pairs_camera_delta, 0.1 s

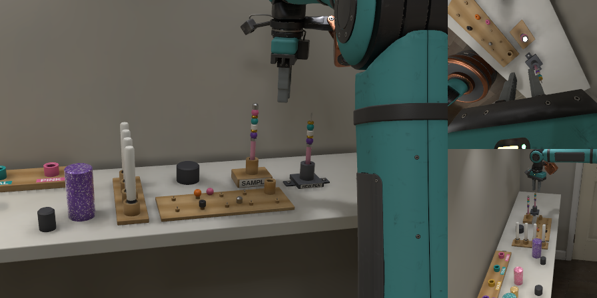R 124 -113 1142, -1 94 34, 23 -33 92, 26. Camera 1256, 2 -94 -34

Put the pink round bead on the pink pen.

position x=-67 y=+21 z=-21 rotation rx=+0.0 ry=-2.8 rz=-1.0
